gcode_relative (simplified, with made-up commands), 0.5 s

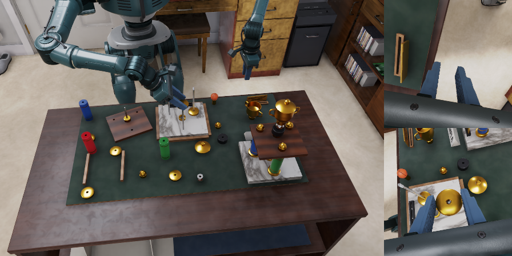R 544 38 178, 15 64 -75, 98 -21 2, 41. L 385 369 91, -1 0 -100, -99 16 1, 25. Base. Camera 1287 -169 925, -62 20 -76, 31 95 -1

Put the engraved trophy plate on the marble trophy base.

T1 G91 G1 X-1.3 Y0.2 Z-88.1 A0.0 B0.0 C0.0 S32.5
T2 G91 G1 X74.8 Y14.1 Z-25.8
